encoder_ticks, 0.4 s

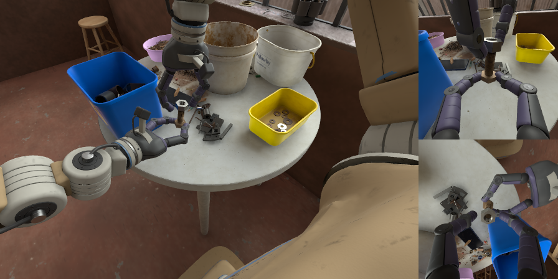R joints 139 35 -115 105 -71 32 82, 422 -237 160, 8 16 -98, 20 97 17, 41, tips 0 -29 146, 0 28 147. L joints 100 -5 -121 87 11 -18 -170, 427 -222 99, 28 -91 -31, -96 -29 -2, 20, tips 0 19 145, 0 -17 146. Torso joints 304. Camera 108 -52 448, 49 -43 -76, -65 -76 0
3625,2451,738,3238,1239,2407,2979,41,0,-29,146,0,28,147,3185,1987,669,3043,2168,1847,118,20,0,19,145,0,-17,146,304

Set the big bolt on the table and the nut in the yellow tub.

3624,2451,737,3237,1238,2408,2978,17,0,-17,146,0,16,147,3185,1988,669,3044,2168,1847,119,5,0,-2,135,0,15,129,304
